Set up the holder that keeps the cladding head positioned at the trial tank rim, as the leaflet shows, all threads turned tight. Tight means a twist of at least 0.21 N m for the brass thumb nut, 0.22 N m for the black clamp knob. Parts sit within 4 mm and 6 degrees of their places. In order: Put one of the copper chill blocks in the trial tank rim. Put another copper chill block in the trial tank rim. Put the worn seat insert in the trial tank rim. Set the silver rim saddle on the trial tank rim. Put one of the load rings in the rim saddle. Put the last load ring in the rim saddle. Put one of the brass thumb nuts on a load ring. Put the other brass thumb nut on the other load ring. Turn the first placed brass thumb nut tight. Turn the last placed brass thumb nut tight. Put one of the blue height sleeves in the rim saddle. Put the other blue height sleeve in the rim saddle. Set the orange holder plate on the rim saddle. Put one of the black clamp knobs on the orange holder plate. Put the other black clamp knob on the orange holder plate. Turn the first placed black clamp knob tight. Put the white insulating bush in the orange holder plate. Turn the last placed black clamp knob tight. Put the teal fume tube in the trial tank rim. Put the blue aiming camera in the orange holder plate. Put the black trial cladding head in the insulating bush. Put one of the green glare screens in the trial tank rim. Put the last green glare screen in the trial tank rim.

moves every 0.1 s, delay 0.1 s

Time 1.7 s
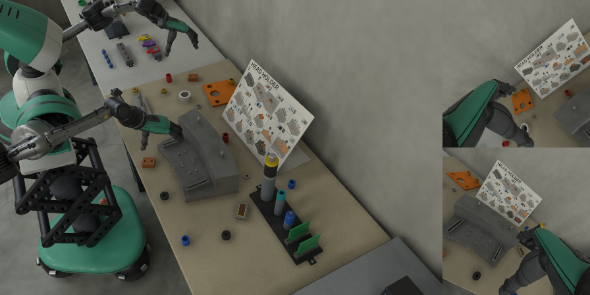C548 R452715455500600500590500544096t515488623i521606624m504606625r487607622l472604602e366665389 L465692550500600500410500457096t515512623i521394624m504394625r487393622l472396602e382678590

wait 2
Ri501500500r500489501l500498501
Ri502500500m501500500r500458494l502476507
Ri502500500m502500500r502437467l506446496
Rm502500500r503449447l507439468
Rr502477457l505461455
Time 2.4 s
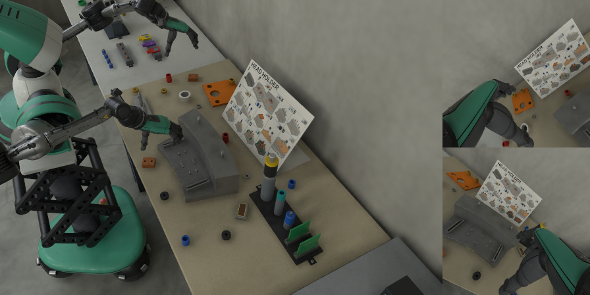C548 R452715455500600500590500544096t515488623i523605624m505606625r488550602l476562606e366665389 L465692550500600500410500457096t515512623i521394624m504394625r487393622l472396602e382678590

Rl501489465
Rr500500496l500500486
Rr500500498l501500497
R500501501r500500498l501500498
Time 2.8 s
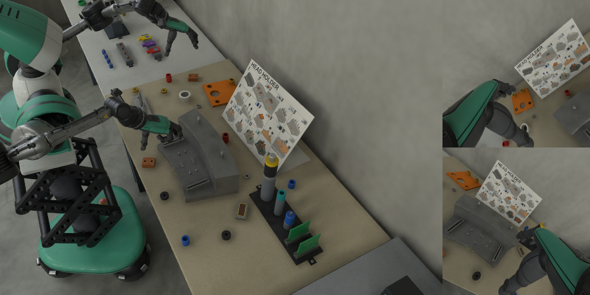C548 R452715455500600500590500544096t515488623i523606624m506606625r490539570l478538563e366665389 L465692550500600500410500457096t515512623i521394624m504394625r487393622l472396602e382678590

R500504503499497501500r500500498
R500510508496493501500r500500498
R500518514494489502500r500500498l500500499
R498527520493484503500l500500499
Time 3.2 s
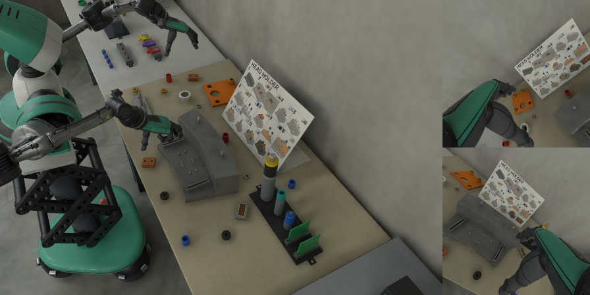C548 R452717457499600496587502549096t515488623i523606624m506606625r490539568l479538561e371665389 L465692550500600500410500457096t515512623i521394624m504394625r487393622l472396602e382678590

R497533524492480503500
R494539528492476503500r500501499l500501499
R490544531493474504500
R486547533495472504500
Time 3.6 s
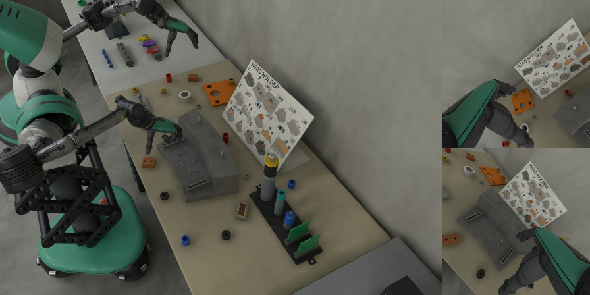C548 R451731467497599485569513571096t515488623i523606624m506606625r490540567l479539560e389671389 L465692550500600500410500457096t515512623i521394624m504394625r487393622l472396602e382678590

R482548534498472504500e546538504
R478548534501472503500e539544505
R475547532503474503500e531551504
R473544530505477502500e523556504
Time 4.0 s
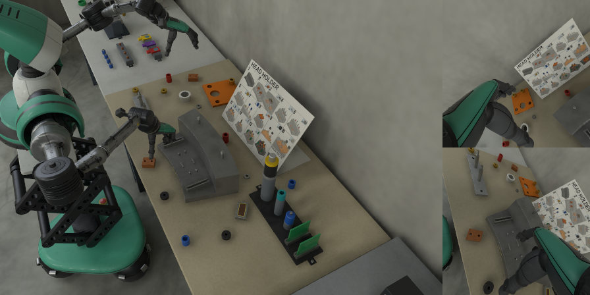C548 R444751480499598481536518592096t515488623i523606624m506606625r490540566l479539560e406689390 L466692550500600500410500457096t515512623i521394624m504394625r487393622l472396602e382678590

R474540527507481502500e512557503
R474536523508484502500e502556503
R477531518508488501500e493552502
R479527513507491501500e487547502 L499500500
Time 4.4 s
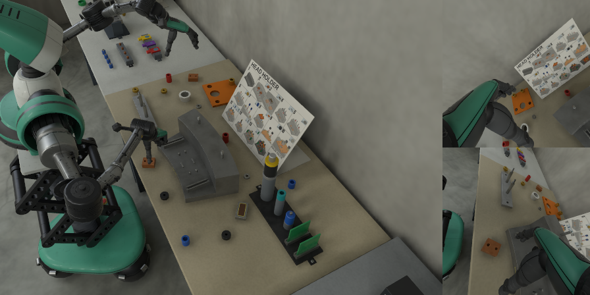C548 R434767491500599490510510599096t515488623i523606624m506606625r490540566l479539560e408712392 L466692550500600500410500457096t515512623i521394624m504394625r487393622l472396602e382678590

R482523510506494500500e483540501
R486519507505496500500e482533501
R489515504504498500500e482526500
R493511502503499500500e486518500
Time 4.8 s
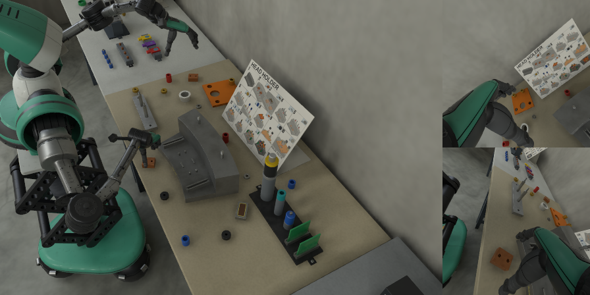C548 R427776495500600498502502600096t515488623i523606624m506606625r490540566l479539560e401726392 L465692550500600500410500457096t515512623i521394624m504394625r487393622l472396602e382678590

R495506501e491510500
Re496505500
R499500500
hold
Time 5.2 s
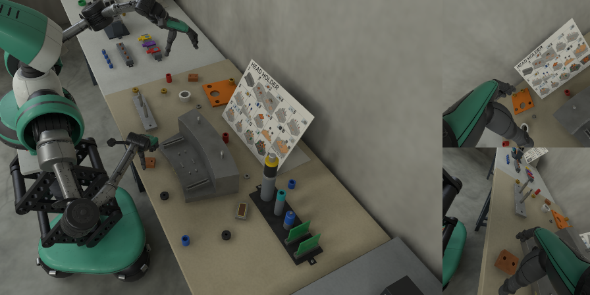C548 R426778495500600500502500600096t515488623i523606624m506606625r490540566l479539560e399729392 L465692550500600500410500457096t515512623i521394624m504394625r487393622l472396602e382678590

hold
Rt500502501i500495501m500498500
Rt500507501i500489501m500492500
Rt500511501i501486501m500488500
Rt500513501i501488500m500488500
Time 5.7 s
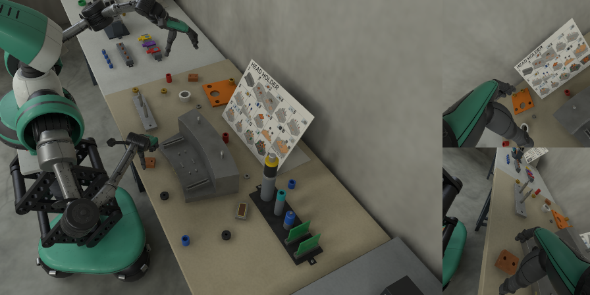C548 R426778495500600500502500600087t515495624i523594626m506599625r490540566l479539560e399729392 L465692550500600500410500457096t515512623i521394624m504394625r487393622l472396602e382678590

Rt500512500i500490500m500488500
Rt500510500i500496500m500490500
Rt500505500i500497500m500495500
Rt500502500m500499500
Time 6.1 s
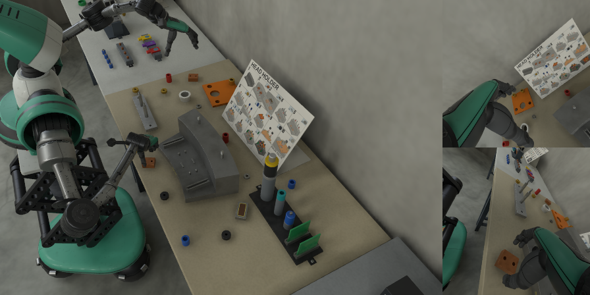C548 R426778495500600500502500600063t515508624i524586626m506586625r490540566l479539560e399729392 L465692550500600500410500457096t515512623i521394624m504394625r487393622l472396602e382678590

Rt500508500i500495500m500497500r500500498l500500499
Rt500501500i500499500m500499500r500500499l501500500
Rt500507500i500496500m500495500r500500499l500500499
Rt500498500i500502500m501500500r500500501l500500501
hold
Ri500502500m500502500
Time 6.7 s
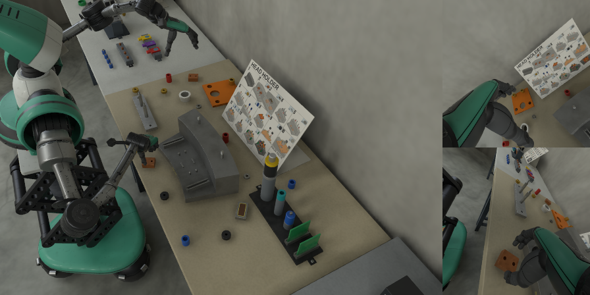C548 R426778495500600500502500600058t515511625i524584626m507584625r490540566l478539560e399729392 L465692550500600500410500457096t515512623i521394624m504394625r487393622l472396602e382678590

Rt500498500
Rl501500500
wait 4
R500500500
R501503500
R502507500
R502511500
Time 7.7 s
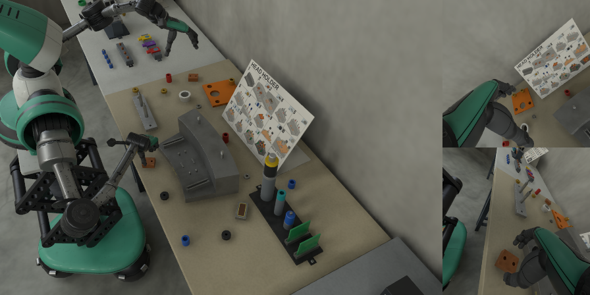C548 R426779495500600500502500600060t515509625i524584626m506585625r490540566l479539560e399730393 L465692550500600500410500457096t515512623i521394624m504394625r487393622l472396602e382678590

R502513500
R501514500
R501513500t500502500i500498500m500498500
R500510500t500507500i500493500m500492500
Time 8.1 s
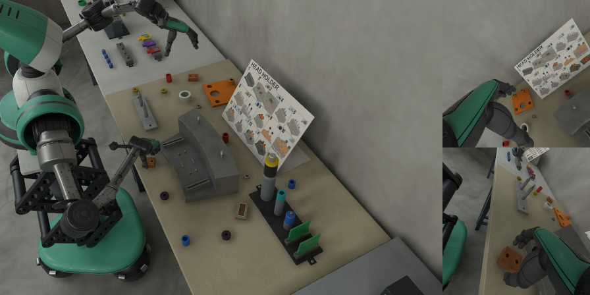C548 R427784495500600500502500600060t515510625i524584626m506585625r490540566l479539560e398732393 L465692550500600500410500457096t515512623i521394624m504394625r487393622l472396602e382678590

R500507500t500511500i500488500m500488500
Rt500511500i500488500m500488500
R499501500t500511500i500488500m500488500
Rt500506500i500499500m500499500
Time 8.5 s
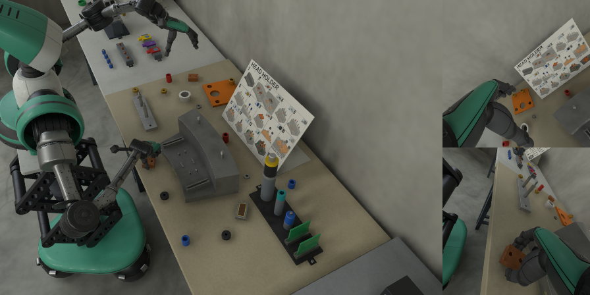C548 R427787495500600500502500600038t515520625i524573626m506573626r490540566l479539560e397733394 L465692550500600500410500457096t515512623i521394624m504394625r487393622l472396602e382678590

Rt501510498i499494499m500495498r500500499l500500499
Rt502524492i498488496m500489495r500500497l500500497
R500500500t504535487i498482494m499483493
Rr500500497l501500497
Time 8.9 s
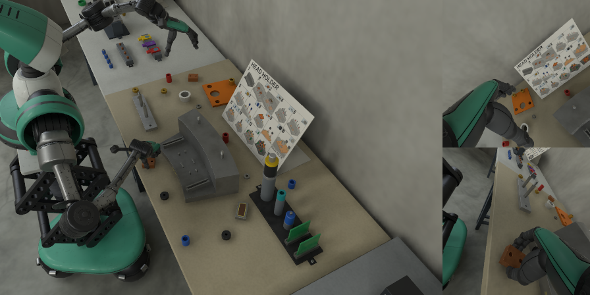C548 R427787495500600500502500600034t515522624i524571625m506571625r490540564l479539557e397733394 L465692550500600500410500457096t515512623i521394624m504394625r487393622l472396602e382678590

Rt504536487i498480494m499481493r500500497l501501497
hold
Rr500500497l500500498
Rr500500497l500500498
hold
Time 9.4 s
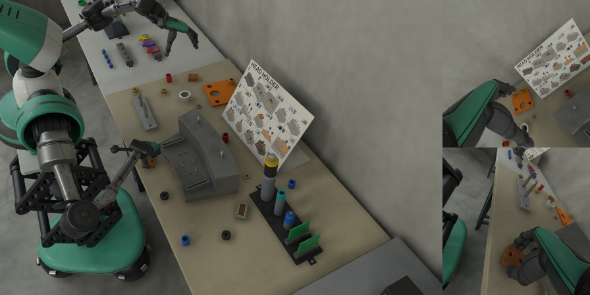C548 R427787495500600500502500600034t515522624i524571625m506571625r490540560l479540554e397733394 L465692550500600500410500457096t515512623i521394624m504394625r487393622l472396602e382678590

Rt503535488r500501498l500501498
hold
hold
R500497500t503534488i498481495m499483494r500501499l500501499
R500494500
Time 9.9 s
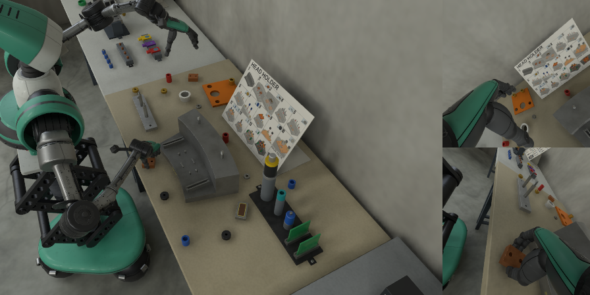C548 R427787495500600500502500600034t515522624i524571625m506571625r490541558l478541552e397733394 L465692550500600500410500457096t515512623i521394624m504394625r487393622l472396602e382678590

R500490500
R500486500t503533489i498482495r499501499l500500499
R504479498500499500500t503532489m500484494
R509474496500496500500r500501499
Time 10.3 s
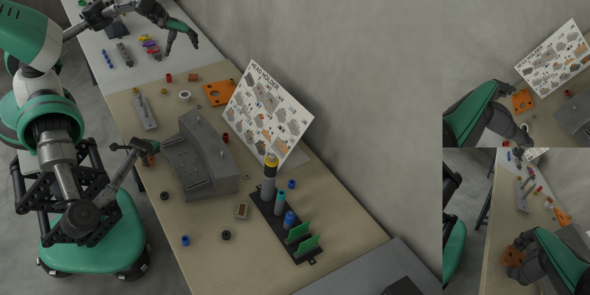C548 R427782495500600500501500600034t515522624i524571625m506571625r490542556l478542551e399730393 L465692550500600500410500457096t515512623i521394624m504394625r487393622l472396602e382678590

R519469493500493500500t503531489i498483495r500501499
R529467489500491500500t503531490
R539464484500488500500
R546461481500486500500
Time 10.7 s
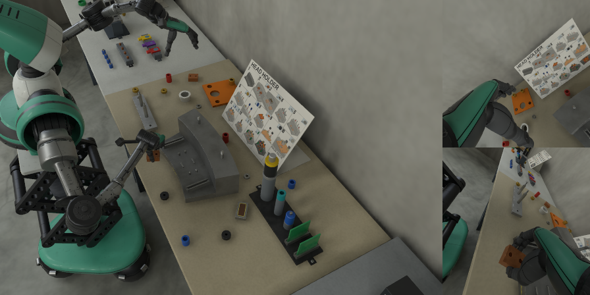C548 R438769491500600500489500599034t515522624i525570625m507571625r490543556l478542551e404724393 L465692550500600500410500457096t515512623i521394624m504394625r487393622l472396602e382678590

R551458479500485500500
R551458479500485500500
R547461480500485500500
R541466483500487500500
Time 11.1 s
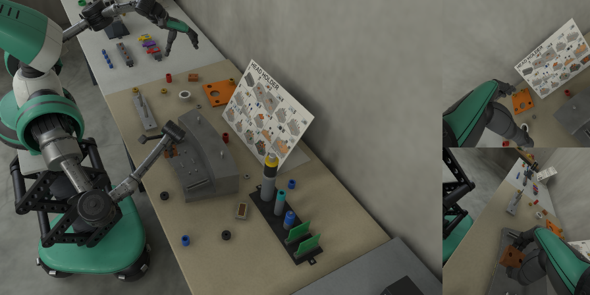C548 R457753482500600500469500595034t515522624i525570625m507571625r490543556l478542551e414725400 L465692550500600500410500457096t515512623i521394624m504394625r487393622l472396602e382678590

R533472486500489500500
R527478489499492500500
R520484492499494500500
R513489495499496500500
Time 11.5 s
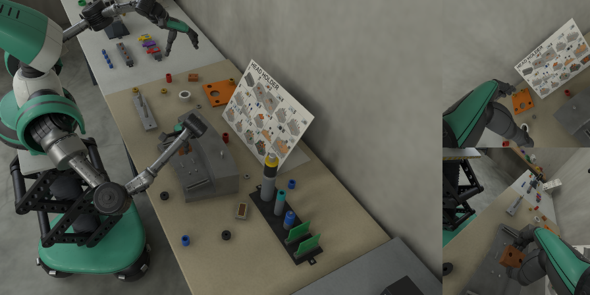C548 R469744477500600500457500590034t515522624i525570625m507571625r490543556l478542551e422726408 L465692550500600500410500457096t515512623i521394624m504394625r487393622l472396602e382678590

R506493497
hold
hold
hold
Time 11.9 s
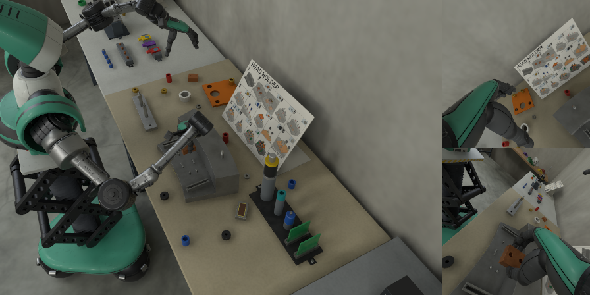C548 R470742476500600500455500589034t515522624i525570625m507571625r490543556l478542551e424725410 L465692550500600500410500457096t515512623i521394624m504394625r487393622l472396602e382678590

hold
R500500500
R500504500e501508502 L500505500e505514499
R500512500e502519504 L501514501e511531499
R500522501e503528504 L502525501500500501500e516545499
R501528501500500501500t504531490e503531502 L502530501e516549499
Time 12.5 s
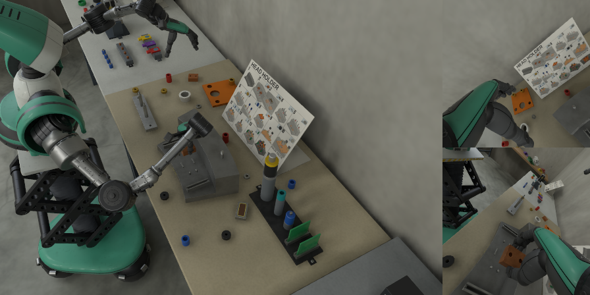C548 R470746476500600500456500590034t515522624i525570625m507571625r490543556l478542551e424732411 L466696550500600500410500457096t515512623i521394624m504394625r487393622l472396602e385688590

R500528501e503531502 L501530500500500501500e515548499
R500522500e503528501 L500524500e513541499
R499518500e504526501 L498520500e512536499
R499518499e504526500 L498519500e512535499
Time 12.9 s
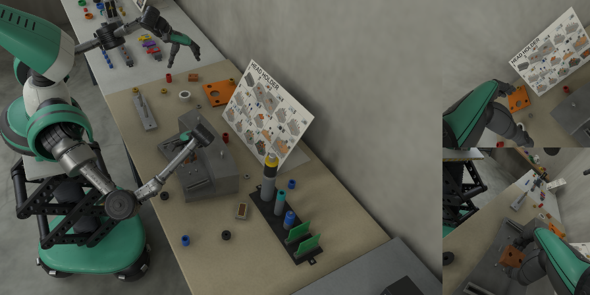C548 R471757476499600500456500590034t516522624i525570625m507571625r490543556l478542551e425744411 L467707551499600500410499457096t515512623i521394624m504394625r487393622l472396602e391705590

R499519500e504527500 L499520499e513537497
R499517500e505526500 L499517499e513535496
R499511500e506524501 L498511499e511525498
R499502500500499499500e504515501 L497502499501500499500e506510501
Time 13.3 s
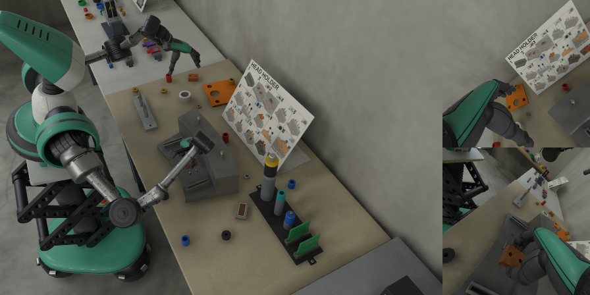C548 R471766476499600500456500590034t516522624i525570625m507571625r490543556l478542551e426755411 L466715551499600500410499457096t515512623i521394624m504394625r487393622l472396602e396719589

R499496500 L497497499
L497496499500500499500
R498499499
hold
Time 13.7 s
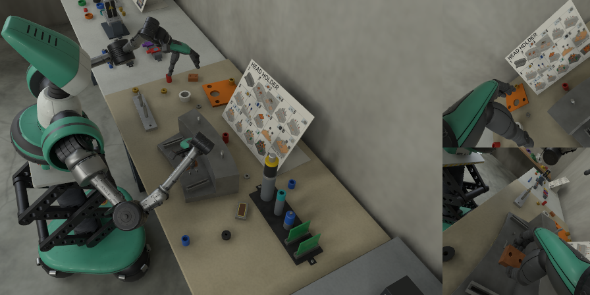C548 R471765476500600500455500589034t516522624i525570625m507571625r490543556l478542551e427756411 L465714550500600500410500457096t515512623i521394624m504394625r487393622l472396602e396719589

hold
R500504501
R499508501500501500500e496497494
R499514500e494494490
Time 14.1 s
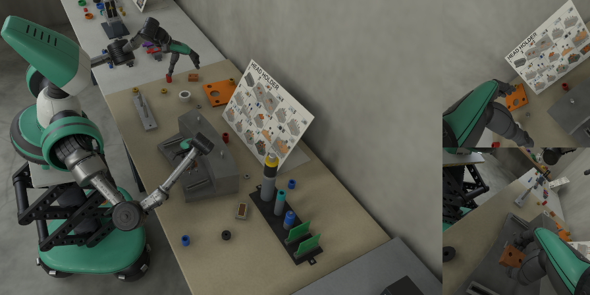C548 R471766476500600500455500589034t516522624i525570625m507571625r490543556l478542551e426756410 L465715550500600500410500457096t515512623i521394624m504394625r487393622l472396602e396719589

R500516499e494495491
R500514500
R500510500
hold
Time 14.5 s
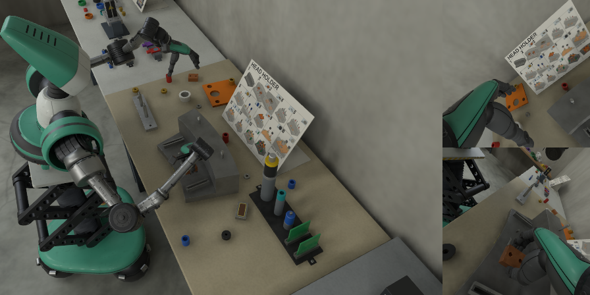C548 R471773476500600500456500590034t516522624i525570625m507571625r490543556l478542551e425755408 L465715550500600500410500457096t515512623i521394624m504394625r487393622l472396602e396719589

hold
hold
hold
R503500502500500499500
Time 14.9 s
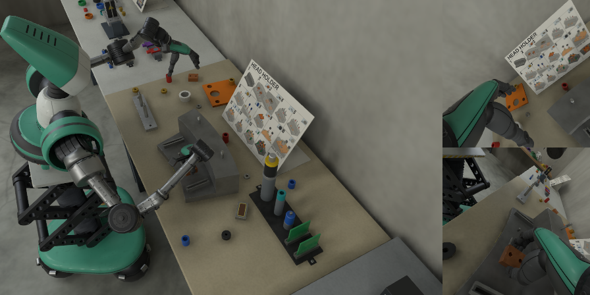C548 R471773476500600500456500590034t516522624i525570625m507571625r490543556l478542551e424755408 L465715550500600500410500457096t515512623i521394624m504394625r487393622l472396602e396719589

R505500503500500498500
R506500503
R505500502500500498500
hold
